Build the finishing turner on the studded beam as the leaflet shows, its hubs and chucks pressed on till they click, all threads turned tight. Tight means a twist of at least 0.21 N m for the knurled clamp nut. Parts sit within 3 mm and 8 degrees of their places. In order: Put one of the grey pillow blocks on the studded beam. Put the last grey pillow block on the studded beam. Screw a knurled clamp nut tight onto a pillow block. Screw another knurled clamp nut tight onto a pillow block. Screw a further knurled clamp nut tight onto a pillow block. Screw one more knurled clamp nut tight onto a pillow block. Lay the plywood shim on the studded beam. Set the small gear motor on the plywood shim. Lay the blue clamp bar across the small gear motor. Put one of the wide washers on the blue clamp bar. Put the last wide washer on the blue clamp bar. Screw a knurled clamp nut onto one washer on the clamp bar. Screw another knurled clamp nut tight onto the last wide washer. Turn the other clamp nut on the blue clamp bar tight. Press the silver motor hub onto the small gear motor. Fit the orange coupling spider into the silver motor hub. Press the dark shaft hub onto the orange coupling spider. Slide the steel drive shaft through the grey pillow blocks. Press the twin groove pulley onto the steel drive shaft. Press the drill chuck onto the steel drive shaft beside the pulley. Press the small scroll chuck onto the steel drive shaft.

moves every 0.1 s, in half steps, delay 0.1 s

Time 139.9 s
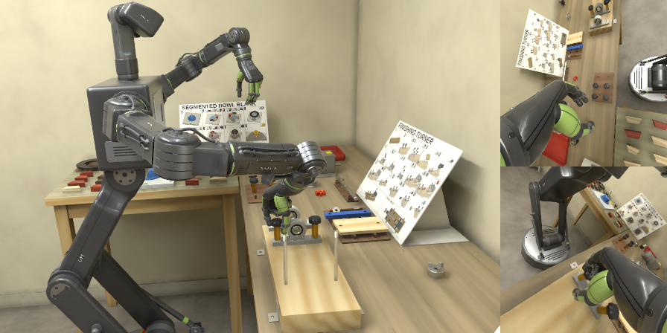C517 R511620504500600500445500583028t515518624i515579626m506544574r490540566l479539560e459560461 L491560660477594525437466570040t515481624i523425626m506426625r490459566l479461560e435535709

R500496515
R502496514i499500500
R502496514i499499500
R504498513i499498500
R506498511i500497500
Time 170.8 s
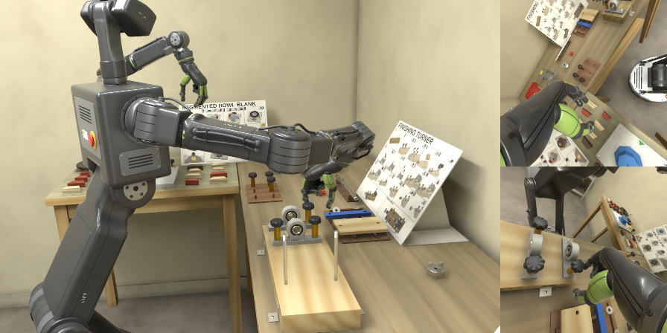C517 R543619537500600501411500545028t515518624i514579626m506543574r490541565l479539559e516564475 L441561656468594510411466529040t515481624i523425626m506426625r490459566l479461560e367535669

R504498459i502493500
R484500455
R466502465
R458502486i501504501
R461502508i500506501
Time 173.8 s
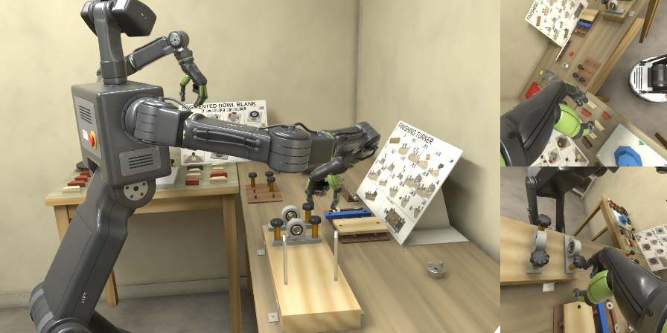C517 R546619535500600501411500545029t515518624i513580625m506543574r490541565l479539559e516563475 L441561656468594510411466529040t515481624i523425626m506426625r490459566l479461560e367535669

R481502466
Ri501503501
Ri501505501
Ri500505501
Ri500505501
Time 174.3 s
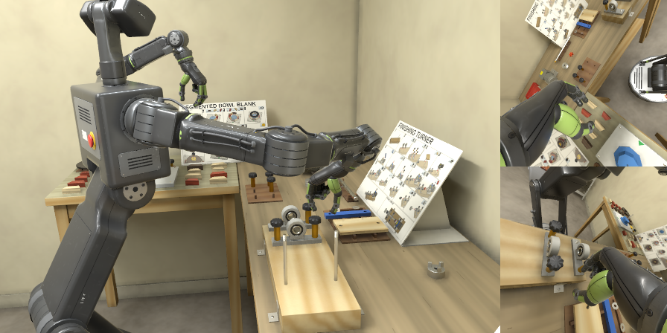C517 R544619528500600501411500545024t515518624i516571625m506543574r490541565l479539559e514563470 L441560655468594511411466529040t515481624i523425626m506426625r490459566l479461560e367535669

R494500502i499506500
R487500500
R485500498i498507500
R485498500i498508501
R484498503i498509501
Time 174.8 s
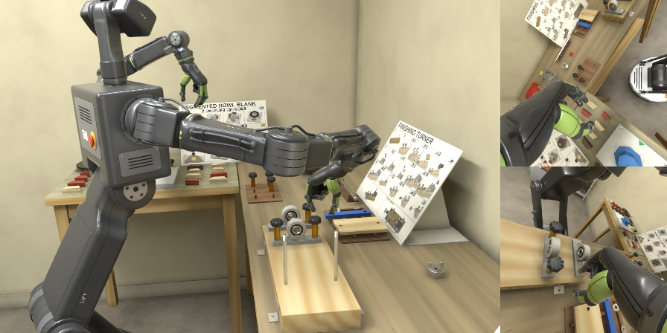C517 R543620528500600501411500545024t515518624i516571625m506543574r490541565l479539559e513563469 L441560655468594511411466529040t515481624i523425626m506426625r490459566l479461560e368535669

R483498505i498510501
R483498507
R484498509i498509500
R486496509i498508500
R487496511
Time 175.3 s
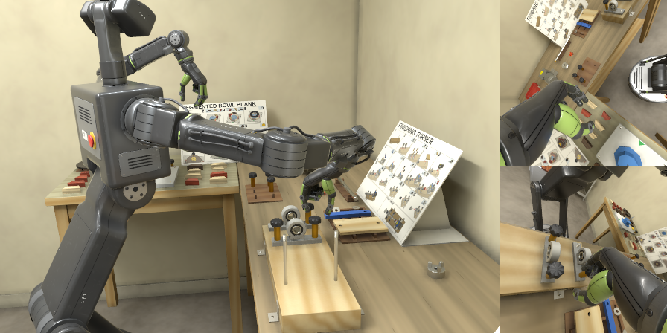C517 R539620528500600500410500545026t515518624i515575626m506543574r490541565l479539559e513563467 L441560655468594511411466529040t515481624i523425626m506426625r490459566l479461560e368535669

R489496512
R489496512i498504499
R491496511i499501499
R493498511i499499499
R495498510i500498500
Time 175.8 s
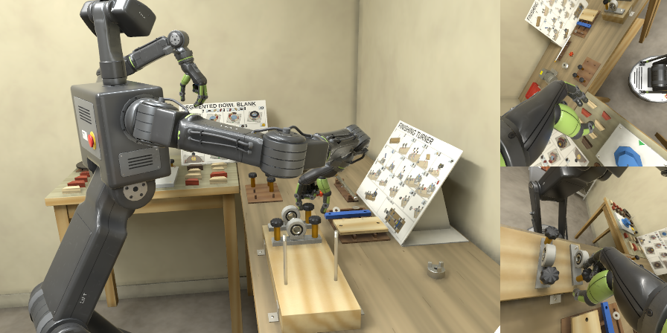C517 R537620530500600500410500544029t515518624i514581625m506543574r490541565l479539559e512563467 L441560655468594511411466529040t515481624i523425626m506426625r490459566l479461560e368535669

R495498510i500497500
R497498511i501496500
R499498511i501496500
R501496510
R503496510i500497500
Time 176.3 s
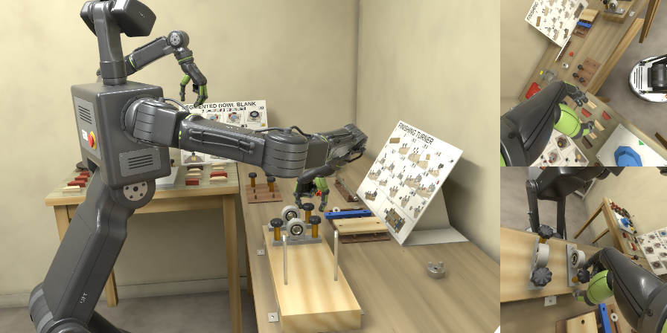C517 R536620534500600501411500545027t515518624i515577625m506543574r490541565l479539559e513564469 L441560655468594511411466529040t515481624i523425626m506426625r490459566l479461560e368535669

R505498509i500497500
R505498509
R507498508i500496500
R508498506
R509500501i500496500
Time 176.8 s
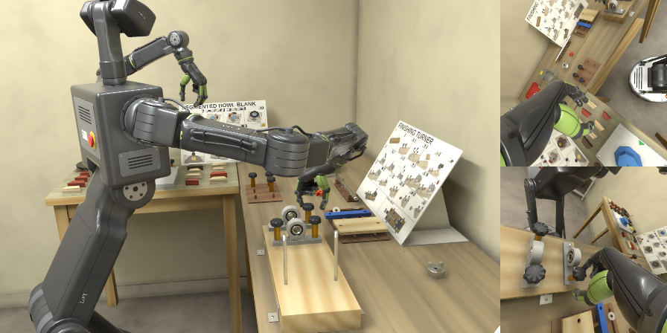C517 R538619536500600501411500545027t515518624i515577625m506543574r490541565l479539559e514564472 L441560655468594511411466529040t515481624i523425626m506426625r490459566l479461560e368535669

R509500501
R508498500
R510498499i501496500
R512498498
R511498496i501495499
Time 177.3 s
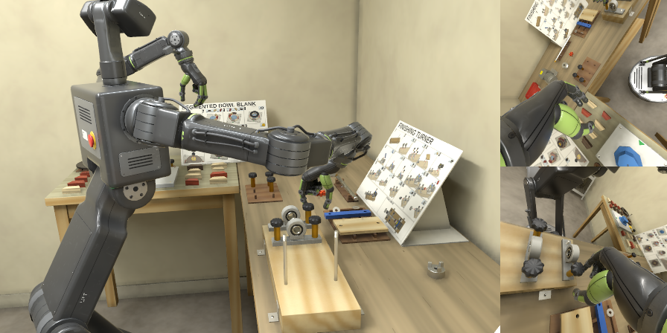C517 R540619537500600501411500545027t515518624i515577626m506543574r490541565l479539559e515565474 L441560655468594511411466529040t515481624i523425626m506426625r490459566l479461560e368535669

R510498493i501494499
R508498491
R508498491i501494499
R509498489
R508498487
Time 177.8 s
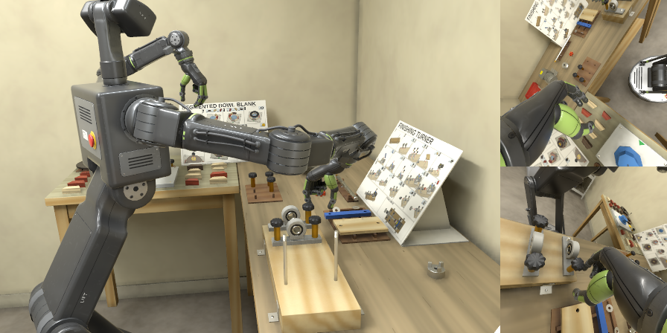C517 R543620537500600501411500545027t515518624i515576625m506543574r490541565l479539559e516565476 L441560656468594510411466529040t515481624i523425626m506426625r490459566l479461560e367535669

R507498487i501497500
R504498486
R502498485
R499498484i501499500e501492497
R497500484i501501501
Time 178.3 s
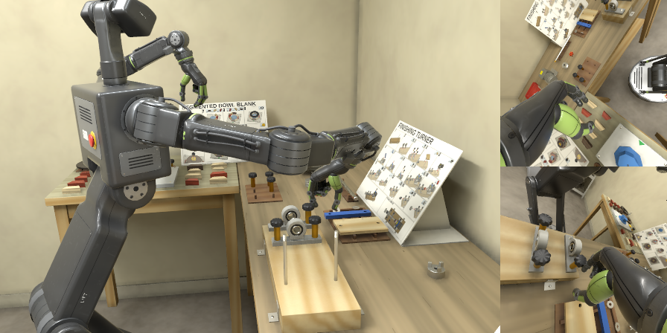C517 R546619534500600501411500545024t515518624i515571625m506543574r490541565l479539559e516564475 L441560655468594511411466529040t515481624i523425626m506426625r490459566l479461560e367535669

R495500485i500503501
R493502485i500504501
R493502485
R491502486i501505500
R488500487i501506500
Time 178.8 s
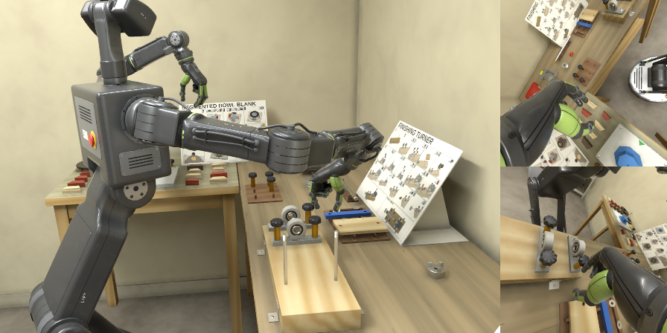C517 R546619531500600501411500545024t515518624i515571625m506543574r490541565l479539559e515563473 L441560655468594511411466529040t515481624i523425626m506426625r490459566l479461560e367535669

R486500490i501507500
R484500490i500508501
R483500493i500509501
R485500498i499509501
R484500501
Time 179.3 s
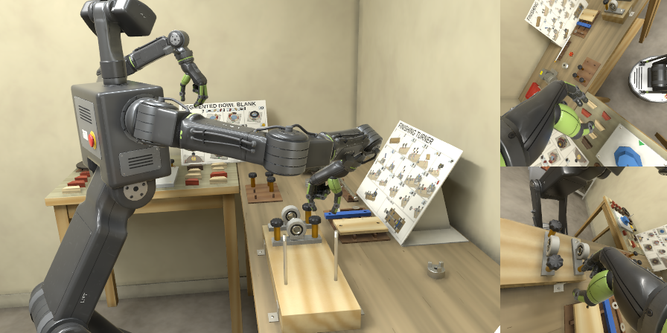C517 R544619528500600501411500545025t515518624i516573625m506543574r490541565l479539559e514563470 L441560655468594511411466529040t515481624i523425626m506426625r490459566l479461560e367535669

R484500501i499509501
R482500503
R481500506i499511500
R479498507
R500498500i498513500
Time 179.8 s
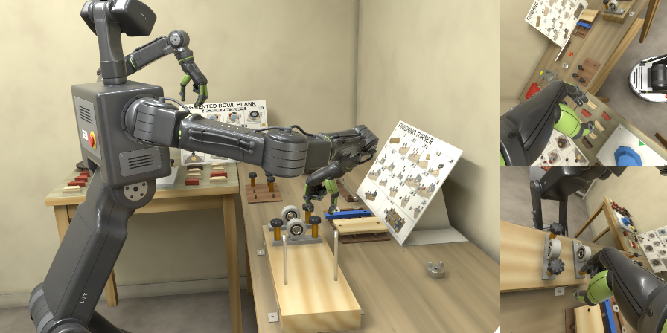C517 R541619527500600501411500545024t515518624i516571626m506543574r490541565l479539559e513563468 L441560655468594511411466529040t515481624i523425626m506426625r490459566l479461560e368535669

hold
Ri498502500
Ri498499500
Ri498497500
Ri498495500
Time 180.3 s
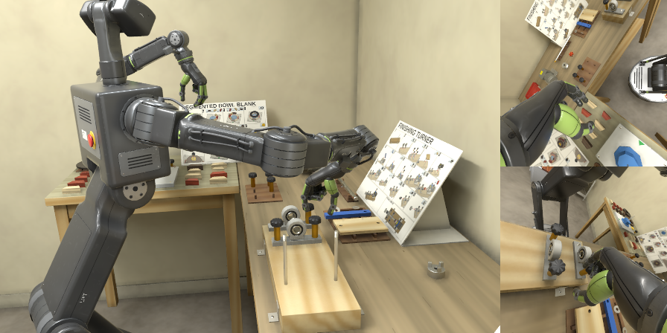C517 R541620527500600500410500544030t515518624i515583626m506543574r490541565l479539559e513563468 L441560655468594511411466529040t515481624i523425626m506426625r490459566l479461560e368535669

Ri498494499
Ri499493499
Ri499492499
Ri499492499
Ri499491499
hold
R498498501i499493500
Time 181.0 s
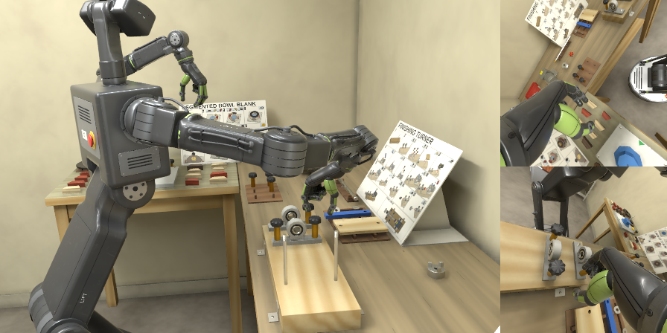C517 R541620527500600500410500544027t515518624i515577625m506543574r490541565l479539559e513563468 L441560655468594511411466529040t515481624i523425626m506426625r490459566l479461560e368535669

R489498499
R480498502
R470498511
R468498525t500503500i500501500
R475498539
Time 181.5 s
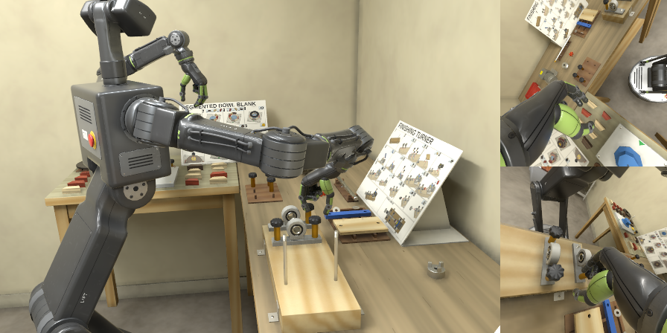C517 R537620529500600500411500545023t515518624i515569625m506543574r490541565l479539559e512563466 L441560655468594511411466529040t515481624i523425626m506426625r490459566l479461560e368535669

R485500547t500502500i499504501
R495500531i499504501
Ri500502500
hold
hold
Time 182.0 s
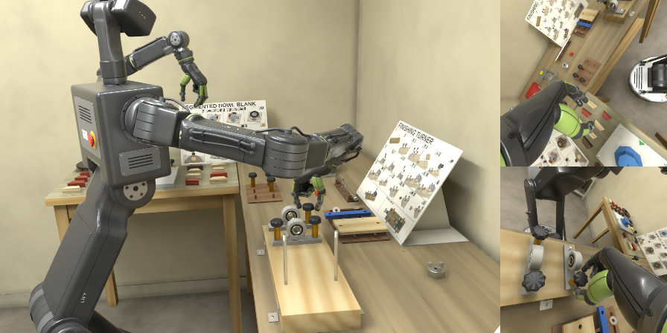C517 R534620536500600500411500545023t515520624i515573626m506543574r490541565l479539559e513564469 L441561656468594510411466529040t515481624i523425626m506426625r490459566l479461560e368535669

hold
hold
hold
hold
hold
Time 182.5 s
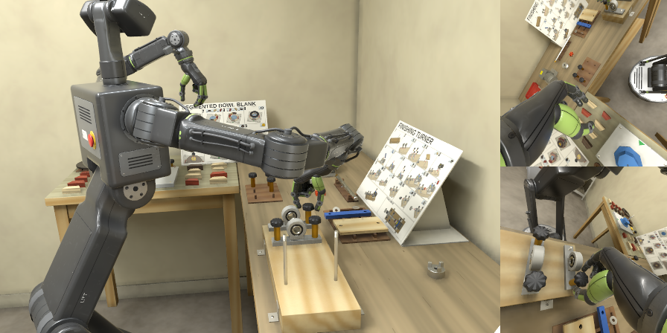C517 R534620535500600501411500545023t515520624i515573625m506543574r490541565l479539559e513564469 L441560655468594511411466529040t515481624i523425626m506426625r490459566l479461560e367535669

hold
R497498497500502500500t500505500i500495500
hold
R499496498500502500500i500495500
R500496500500504500500t500504500i500495500
Rt500504500i500495500
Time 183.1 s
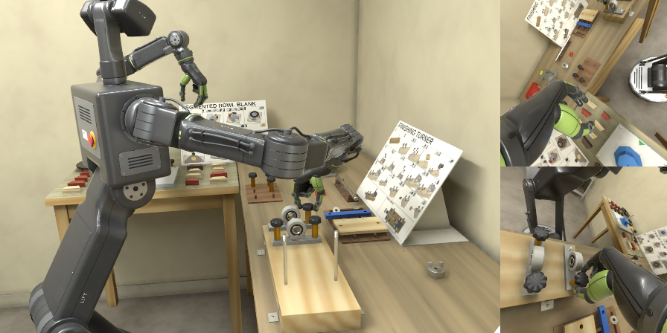C517 R534620535500600500411500546016t515525624i515569625m506543574r490541565l479539559e513564469 L441560655468594511411466529040t515481624i523425626m506426625r490459566l479461560e367535669

R497498499502506499500t500499500i500499500
R497498499502526499500t500508498i501490498m500500499r500500499l500500499
R498500501500546500500t502519495i503481494m500500497r500500497l500500497
R497498499500554500500t503526492i504475491m500500497l501500497
R499498498500556500500i503477491m500500497r500500497
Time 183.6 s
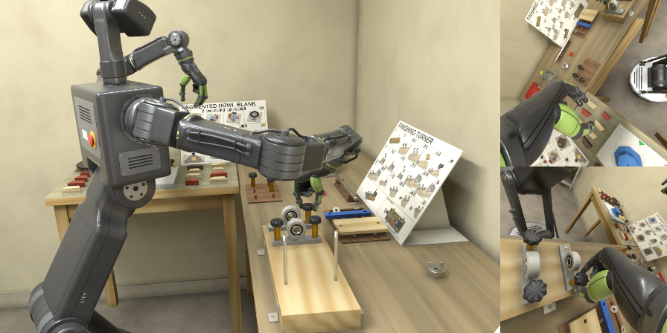C517 R534620535500600501422499563014t513526624i516566625m506543573r490541564l479539558e511564464 L441560655468594511411466529040t515481624i523425626m506426625r490459566l479461560e367535669

R500498500500558500500t506527491i503476491m500500497r500500497l501501498e477484459
R500498500501554497500t508526491m500500497l500500498
R500498500501540497500m500500497r500500497l500500498
R502498499502526499500t510526492m500500497l500500498
R502498499500522500500t511526492m500500497r499501497l500501498
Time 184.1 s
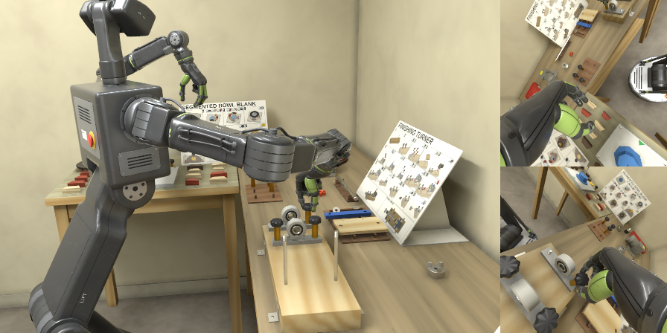C517 R534620535500600501460499591012t510527624i517565625m507544568r491541560l479539554e505561454 L441560655468594511411466529040t515481624i523425626m506426625r490459566l479461560e368535669

R500498500500520500500
R502498499500520500500t512524492i501478492m500501498l500501498
R499498498500496500500t513524492i501479492m500501498r500501498
Rt514524492l500501499
R500498500i503479493r500501499
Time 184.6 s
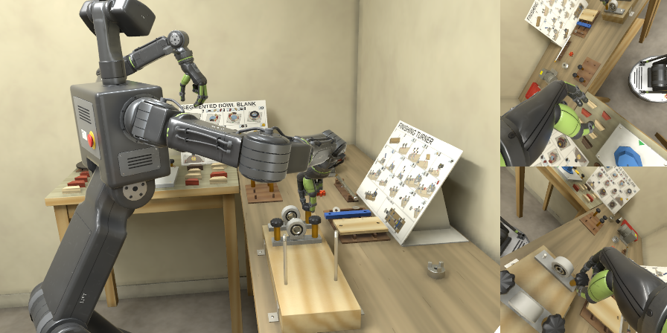C517 R533620535499600501470499595013t510527624i515565625m507544564r490542557l478541551e503560452 L441560655468594511411466529040t515481624i523425626m506426625r490459566l479461560e368535669

Rr500501500
hold
Rt513523493i502480494
R499498498500508500500
R497498499500512500500t514522493i502481494
Rt513520494i501483494
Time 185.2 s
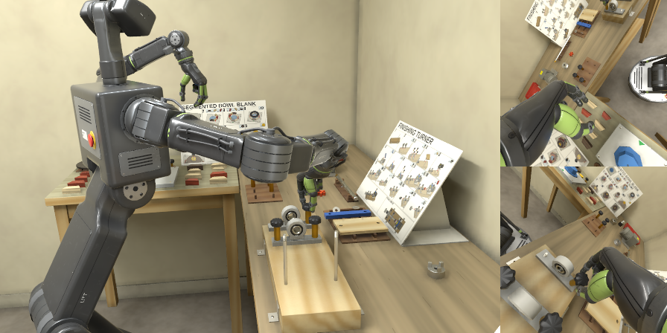C517 R534620536499600501471499596014t511526624i516566626m507545563r490543556l478541551e503560451 L441560655468594511411466529040t515481624i523425626m506426625r490459566l479461560e368535669

Rt513519495i501485495
Rt513518495
Rt513519495i501484495
Rt509513497i501489497
Rt502503500i500498500
R499498498t500499500i500502500
Rt501497500i500504500
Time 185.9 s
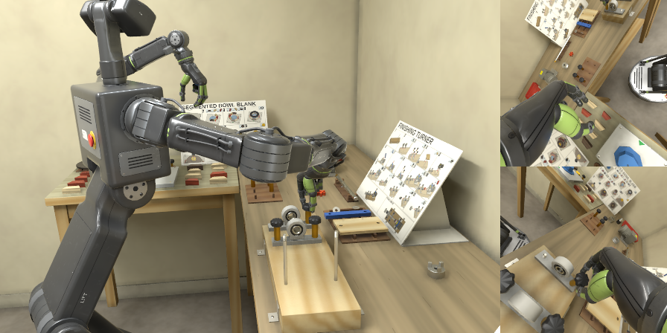C517 R534620536499600501472499596016t510525624i516567626m507545563r490543556l478541551e503560451 L441560655468594511411466529040t515481624i523425626m506426625r490459566l479461560e368535669

Rt502493500i500506500m500500501r500500501l500500501
Rt503492500i499509500m500499505r500499502l500500503
R498496501t503495500i499506500m500500506r500498506l500499503
R498494501t502499500i499502500m500500506r500499504l501498505
R498488501t502501500m500500506l500499503
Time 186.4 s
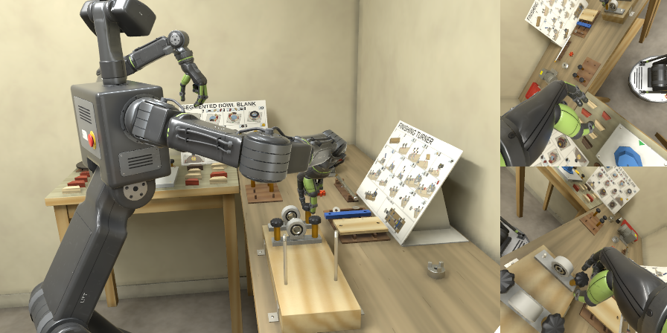C517 R534620535500600501473499596028t514517624i515576626m507544568r490541560l478541554e503560451 L441560655468594511411466529040t515481624i523425626m506426625r490459566l479461560e368535669

R497472499r500500502l500500503
R497460499m500500503l500500502
R497462499r500500502
R497472499r500500502l501500501
R497484499r500500502l501500501
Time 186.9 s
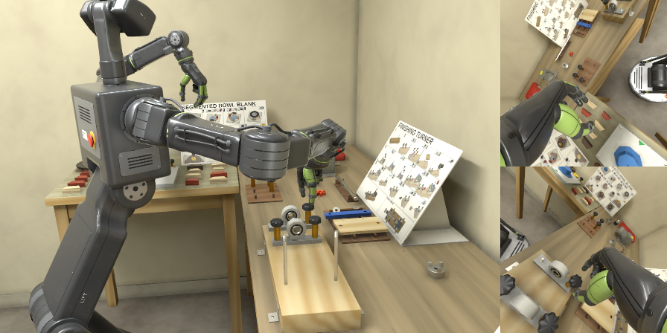C517 R534612535500600501473499596026t515518624i515575626m507544574r490541563l478540558e502558450 L441560655468594511411466529040t515481624i523425626m506426625r490459566l479461560e368535669

hold
R500498500r500499501l500499501
Rr500499501
hold
Re502486499
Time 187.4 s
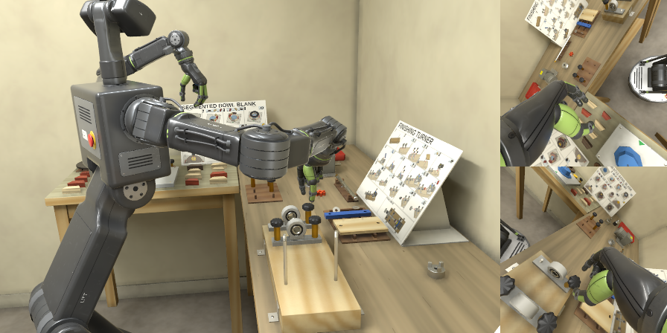C517 R534611535499600501473499596026t515518624i515575626m507544574r490540566l478539560e502558450 L441560655468594511411466529040t515481624i523425626m506426625r490459566l479461560e368535669

hold
Re502484499
Re502482499
Re503480501
Re503480501 Le502496499
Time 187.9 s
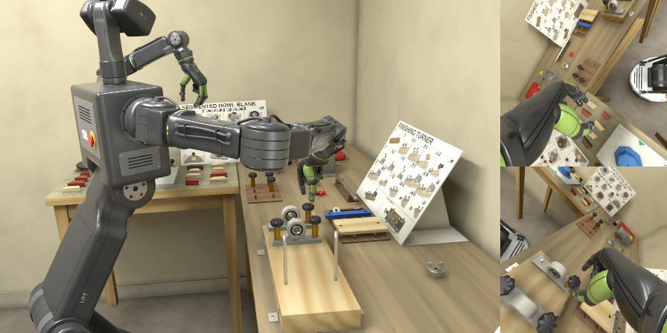C517 R534611535500600501473499596026t515518624i515575626m507544574r490540566l478539560e503554450 L441560655468594511411466529040t515481624i523425626m506426625r490459566l479461560e368535669

hold
Re503486501 Le502502499
hold
hold
hold
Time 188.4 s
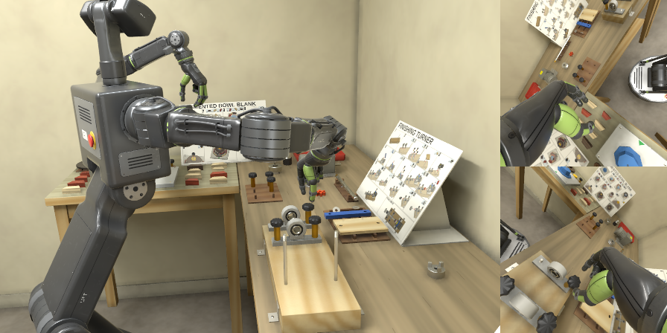C517 R534611535500600501473499596026t515518624i515575626m507544574r490540566l478539560e503550451 L441560655468594511411466529040t515481624i523425626m506426625r490459566l479461560e367535669

hold
R497486499497506499500
R498472501495512497500
R496454501493518498500
R496440499491526499500
R496436499489532499500
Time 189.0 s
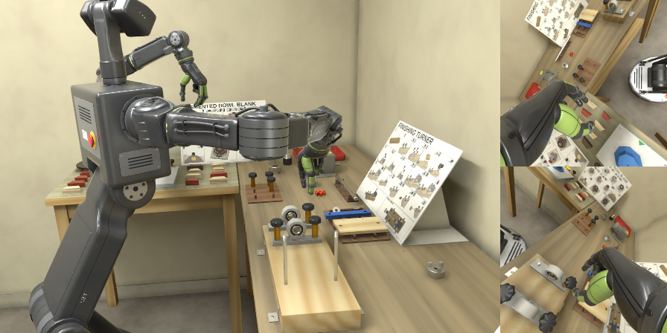C517 R533602535501600496486504599026t515518624i515575626m507544574r490540566l478539560e502548449 L441560655468594511411466529040t515481624i523425626m506426625r490459566l479461560e367535669

R496438501489532499500
R494440502487532500500
R494442502487534500500
R494442502488534502500e505472509
R494440500488532502500e509474514
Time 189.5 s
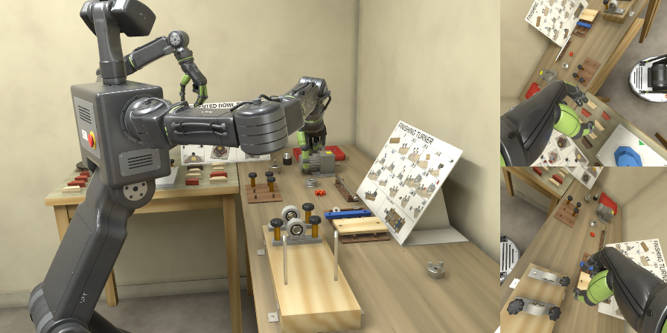C517 R533588535498599486515514598026t515518624i515575626m507544574r490540566l478539560e502545449 L441560655468594511411466529040t515481624i523425626m506426625r490459566l479461560e367535669

R493442498488532502500e509476516
R491444499489534504500
R491444499489532504500
R489446497489530506500
R486448496491530505500
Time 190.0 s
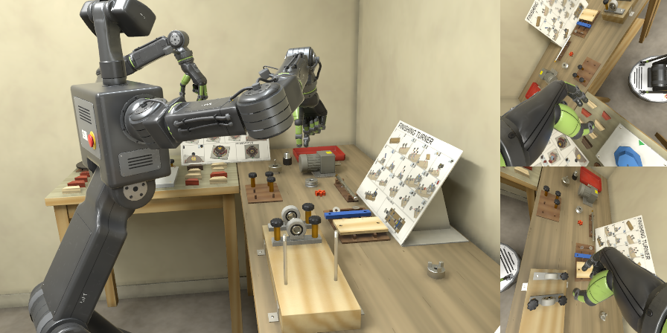C517 R530573534489597477543525587026t515518624i515575626m507544574r490540566l478539560e504538453 L441560655468594511411466529040t515481624i523425626m506426625r490459566l479461560e367535669

R484450495491528505500
R481460493491524505500
R479468494495518504500
R481478493497510503500
R486490496
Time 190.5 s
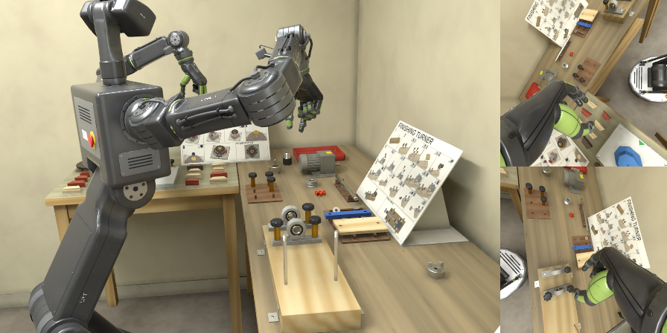C517 R525561533479595475560533573026t515518624i515575626m507544574r490540566l478539560e505532457 L441560655468594511411466529040t515481624i523425626m506426625r490459566l479461560e367535669

R493496498
hold
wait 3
Lt500501500i500499500m500501500
Lt500508502i499491502m499509496
Lt500519502i496480501m499524479
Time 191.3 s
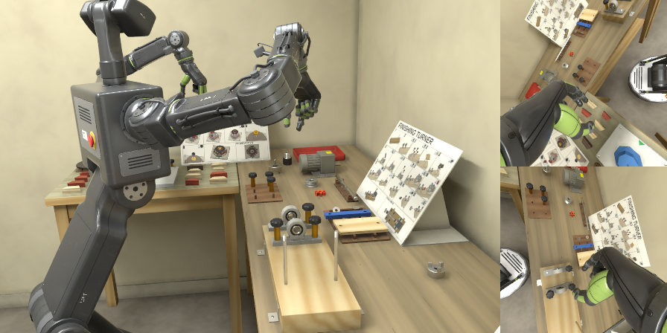C517 R524561533479594474560533573026t515518624i515575626m507544574r490540566l478539560e505532457 L441560655468594511411466529041t515481624i523424626m506426625r490459566l479461560e367535669

Lt500526499i495476499m500529460
Lt500522497i494480496m501519461
Li495489497m501506477
Lm501502491
Lm500500495
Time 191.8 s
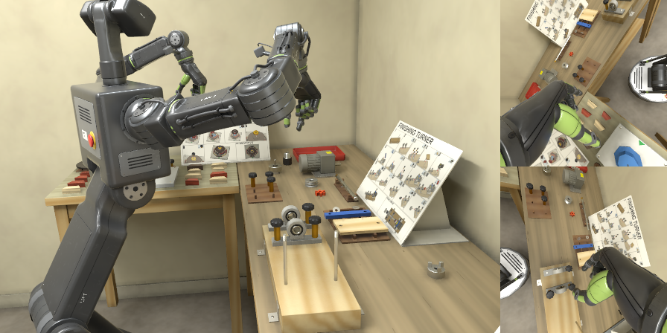C517 R525561533479594474560533573026t515518624i515575626m507544574r490540566l478539560e505532457 L441560655468594511411466529069t515511623i515396624m506457579r490459566l479461560e367535669

Lm500499496
Lt500501500m500499497
hold
hold
L507496502t500488501i500512501
L521494506499500498500t500486501
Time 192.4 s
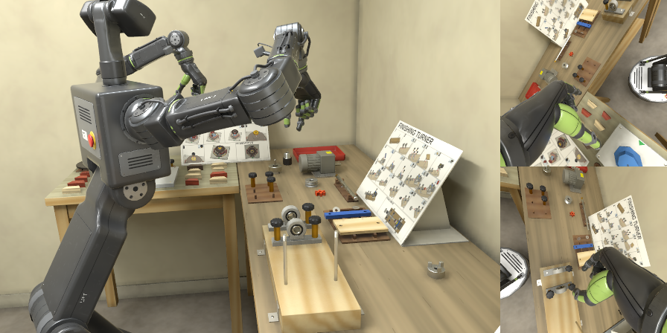C517 R524561533479594474560533573026t515518624i515575626m507544574r490540566l478539560e505532457 L441560655468594511411466529071t515512623i515396624m506456574r490459566l479461560e367535669

L540500513498498494500t500486501i500513500
L555508521498496492500i500512500
L560524525497496490500t500494499i500513500
L561540527498496488500t500490500i500506500
L556554524498496486500t500489500i500505500
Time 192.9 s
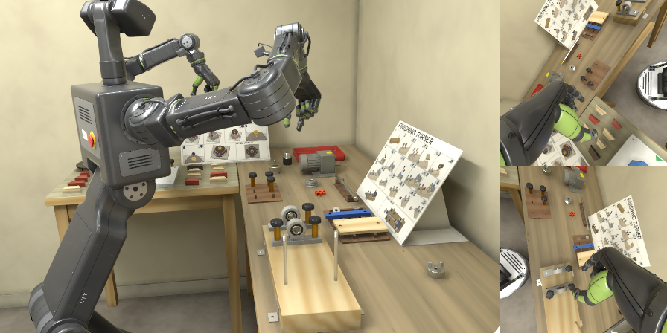C517 R525561533479594474560533573026t515518624i515575626m507544574r490540566l478539560e505532457 L455564661473596507408472527041t515494625i515419625m506457574r490459566l479461560e375534670

L549562522498496486500t500499500i500503500
L541572518498496486500t501495499i501511499m500500498r500500499l500499498
L534580515497496484500t500498500i500501500m499500500r500501500l501500500e499530504
L527584512495496485500t500496500m500500501e490528503
L520586510497496484500m500500501r500500501l500500501
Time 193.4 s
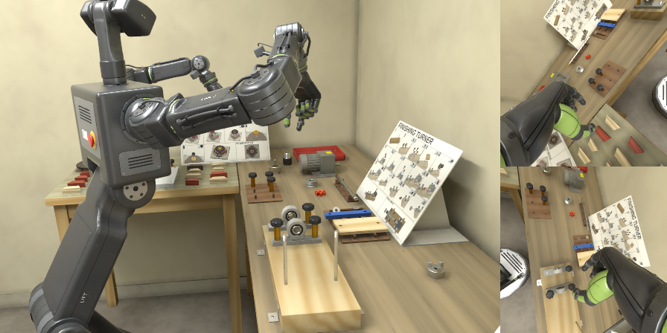C517 R525561533479594474560533573026t515518624i515575626m507544574r490540566l478539560e505532457 L469586666486599503404486524030t515485624i515424625m506457574r490460566l479461559e378543672

L513590507498494486500
L508590504498494486500
L505588503498496486500
L503580501498496488500
L501560502498498492500
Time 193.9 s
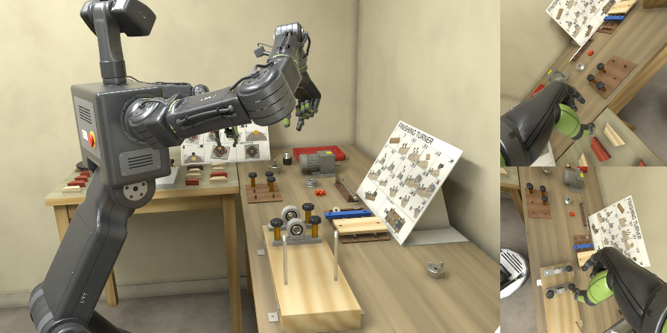C517 R524561533479594474560533573026t515518624i515575626m507544574r490540566l478539560e505532457 L473610668498600500402498519029t515484625i515423625m506457574r490460566l478461560e376553672

L498538501498498494500
L499516498
hold
L497498499
L497498499
B500500499
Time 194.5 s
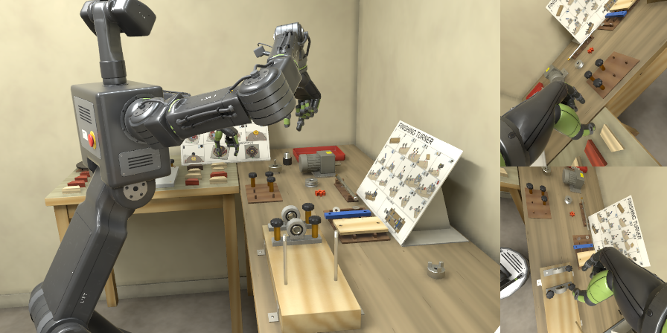C517 R525561533479594474560533573026t515518624i515575626m507544574r490540566l478539560e505532457 L473615668500600499402501519029t515484625i515423625m506457574r490460566l478461560e375555672

B501497490
B503491473
B505485456
R505502490 B506481445
B507480441
